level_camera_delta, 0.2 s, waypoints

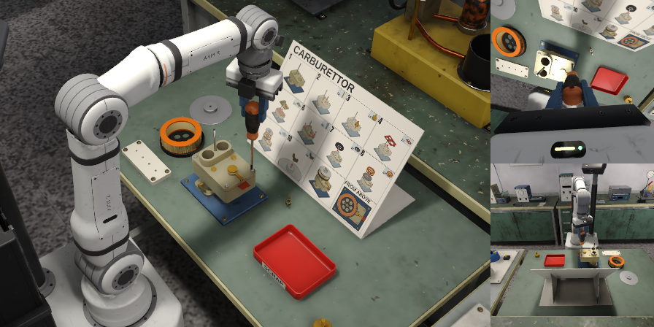R 15 1008 1086, -1 100 -1, 89 0 -47, 31. Base. Camera 1292, 0 73 68, 100 0 0

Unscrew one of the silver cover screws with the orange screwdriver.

R501499498500563499469 B500500500
